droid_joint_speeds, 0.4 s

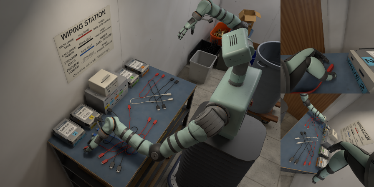R joints 62 92 -22 106 -91 97 121, 420 -308 364, 16 -8 -98, 42 91 0, 81, tips 13 -10 103, 18 89 104, 3 90 105. L joints 33 31 -3 72 10 -98 156, 586 512 21, 63 23 -74, 34 -94 -1, 24, tips 12 -14 104, 13 -65 105, 5 -36 63. Torso joints 290. Base. Camera -33 908 1132, 39 -58 -71, -84 -55 0

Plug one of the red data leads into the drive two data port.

[-0.01, 0.00, 0.00, 0.00, 0.00, -0.01, 0.00, 0.00, 0.000, 0.000, 0.000, 0.000, 0.000, 0.000, 0.000, 0.000, 0.000, 0.00, -0.02, 0.01, -0.06, -0.06, 0.07, -0.01, 0.73, 0.000, -0.008, 0.000, 0.000, 0.005, 0.000, 0.000, 0.000, 0.000, 0.003, 0.000, 0.000, 0.000]
